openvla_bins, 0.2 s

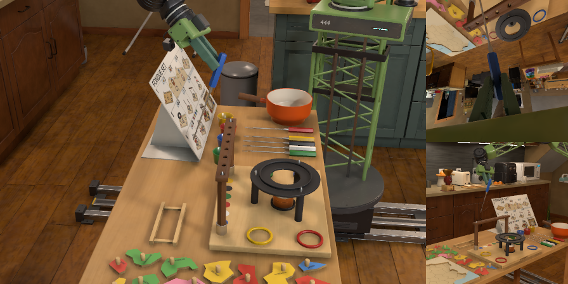R 15 -175 1275, 62 78 4, 35 -32 88, 17. Base. Camera 885, 0 -87 -49

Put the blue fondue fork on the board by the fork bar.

130 139 89 126 170 111 0 128 128 128
